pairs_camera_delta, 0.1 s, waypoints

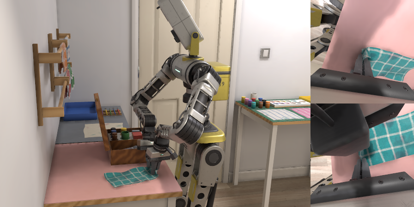R -26 292 1619, 2 100 -3, -91 0 -42, 2. L -5 313 1562, -22 91 36, -83 2 -55, 3. Base. Camera 716, 2 -97 -25

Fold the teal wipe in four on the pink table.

R: position x=-4 y=-12 z=-8 rotation rx=+0.3 ry=-0.7 rz=-0.6 grip=-2 | L: position x=+0 y=-12 z=-8 rotation rx=-0.4 ry=+1.0 rz=+0.2 grip=+3 | base forward=+1 left=+0 turn_left=+0.0
